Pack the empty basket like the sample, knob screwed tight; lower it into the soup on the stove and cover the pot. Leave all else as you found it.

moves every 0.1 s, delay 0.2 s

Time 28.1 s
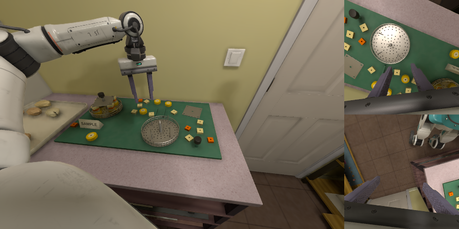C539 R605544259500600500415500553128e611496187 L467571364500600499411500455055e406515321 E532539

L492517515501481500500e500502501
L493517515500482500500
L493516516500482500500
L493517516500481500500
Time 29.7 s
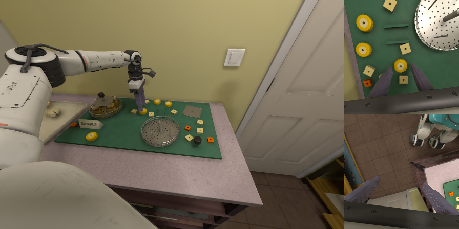C539 R605544259500600500415500553128e610496187 L455598389500600500497500400055e414522327 E532539

hold
L501509501
L501517501
L500520501
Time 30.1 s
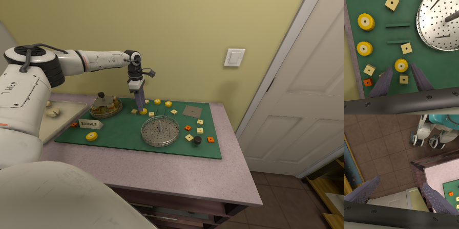C539 R605544259500600500415500553128e610496187 L455600389500600500497500400055e414523327 E532539

L500517500
L500510500
hold
hold
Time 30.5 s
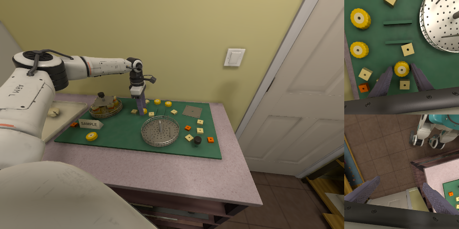C539 R605544259500600500415500553128e610496187 L455606390500600500496500400055e414525328 E532539

hold
L500500500500500499483
hold
hold
hold
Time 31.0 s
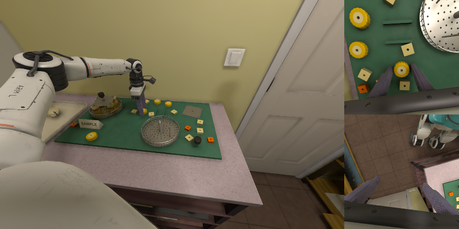C539 R605544259500600500415500553128e610496187 L455607390500600500497500400055e414526328 E532539

hold
hold
L501494499
L501484499500501501494
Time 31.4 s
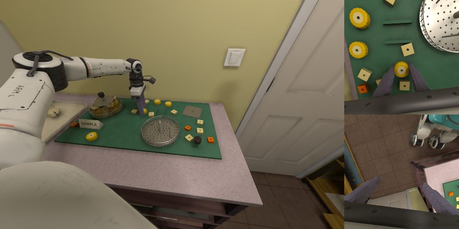C539 R605544259500600500415500553128e610496187 L455607390501600500496500400043e414526328 E532539

L504474493500504500500
L510467483499510500500
L514469475499515500500
L517479471500518501500e491488492
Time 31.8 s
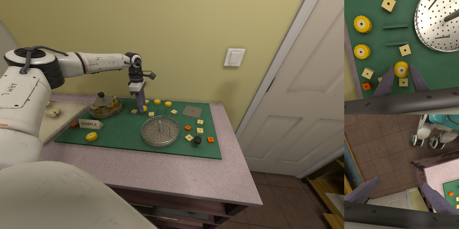C539 R605544259500600500415500553128e610496187 L457598387500600500492500400043e413523327 E532539

L518487469500518500500
L518490468499518500500
L518491468499519500500
L518491468499519500500
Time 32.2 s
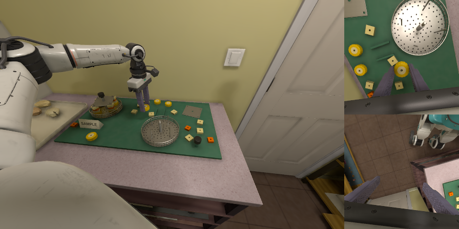C539 R604544259500600500415500553128e610496187 L464589374500600501465501406043e408519324 E532539

L517491472499517500500
L513493477499513500500
L508496485499508500500
hold
